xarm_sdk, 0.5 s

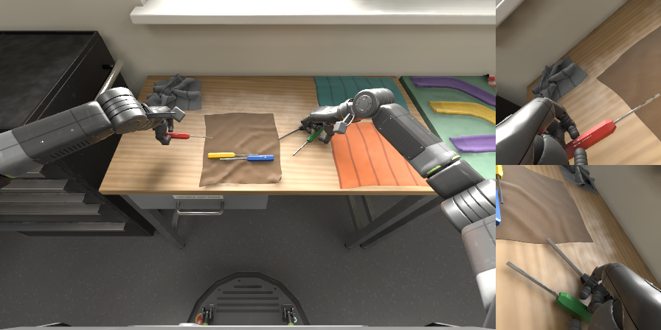R 590 -222 782, 0 0 -100, 71 70 0, 17, tips 17 25 107, 17 69 108, 7 44 74, -10 41 66, -21 39 59. L 540 234 838, 0 0 -100, -100 1 0, 5, tips 18 -32 106, 18 -60 108, 7 -45 63, -11 -43 56, -22 -42 51. Base. Head 0 52. Camera 101 0 1337, 56 0 -83, 0 -100 0
right.set_servo_cartesian([589.5, -221.6, 781.9, -180.0, 0.0, 134.8])
right.set_gripper_position(148)
right.move_thumb(16.8, 24.9, 106.6)
right.move_index(17.0, 69.3, 108.0)
right.move_middle(6.7, 43.8, 73.8)
right.move_ring(-9.7, 40.6, 66.1)
right.move_little(-21.3, 39.3, 59.3)
left.set_servo_cartesian([540.1, 234.0, 837.8, 179.9, -0.2, -90.5])
left.set_gripper_position(47)
left.move_thumb(17.9, -32.3, 106.2)
left.move_index(18.1, -60.1, 107.6)
left.move_middle(6.6, -45.1, 62.5)
left.move_ring(-10.5, -42.5, 55.9)
left.move_little(-22.1, -41.6, 51.0)
base.move(0.0, 0.0, 0.0)
head.move(0.0, 51.9)

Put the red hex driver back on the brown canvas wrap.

right.set_servo_cartesian([589.6, -221.6, 778.1, -180.0, 0.1, 134.8])
right.set_gripper_position(150)
right.move_thumb(16.6, 25.2, 106.9)
right.move_index(17.0, 69.4, 108.0)
right.move_middle(6.6, 43.8, 73.9)
right.move_ring(-9.7, 40.6, 66.3)
right.move_little(-21.1, 39.3, 59.4)
left.set_servo_cartesian([540.2, 234.1, 837.6, 179.9, -0.2, -90.5])
left.set_gripper_position(0)
left.move_thumb(17.4, -36.4, 103.2)
left.move_index(19.1, -52.6, 103.9)
left.move_middle(6.7, -44.4, 63.4)
left.move_ring(-10.7, -42.7, 55.6)
left.move_little(-21.7, -41.7, 51.1)
base.move(-0.1, 0.0, 0.0)
head.move(-0.1, 51.9)
